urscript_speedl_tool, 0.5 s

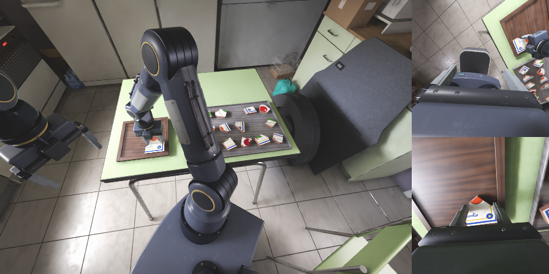R -242 648 422, 0 100 0, 100 0 7, 59. L -320 369 176, 0 100 0, 49 0 87, 110. Base. Head -60 55. Camera 686, 0 82 57, 100 0 0

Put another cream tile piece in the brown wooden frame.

speedl(in_tool([0.001, 0.008, -0.031, 0.00, 0.00, -0.01]), a=5) # right
rq_move(128) # right
speedl(in_tool([0.000, 0.000, 0.000, 0.00, 0.00, 0.00]), a=5) # left
rq_move(0) # left
set_base([0.000, 0.000, 0.000])
set_head([0.00, 0.00])
